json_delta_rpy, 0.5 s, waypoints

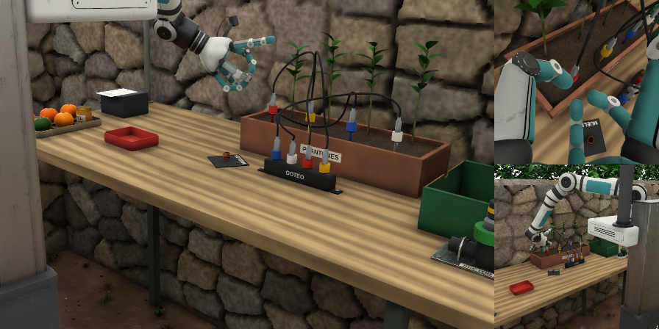R 696 245 211, 65 -56 -51, -75 -35 -56, 27, tips 0 -21 133, 115 -37 127, 13 17 132, -13 18 133, -111 -36 131. Base. Camera -331 -832 476, 65 69 -33, 73 -68 4

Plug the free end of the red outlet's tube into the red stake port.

{"arm": {"position": {"x": -11.4, "y": 9.4, "z": 10.3}, "rotation": {"roll": -0.1, "pitch": 0.2, "yaw": -0.3}, "thumb": {"thumb_x": 0.0, "thumb_y": -0.4, "thumb_z": 0.0}, "index": {"index_x": -2.7, "index_y": 1.1, "index_z": 2.6}, "middle": {"middle_x": -0.3, "middle_y": -0.2, "middle_z": 0.1}, "ring": {"ring_x": 0.0, "ring_y": -0.1, "ring_z": 0.1}, "little": {"little_x": -2.4, "little_y": -0.9, "little_z": -2.4}}}
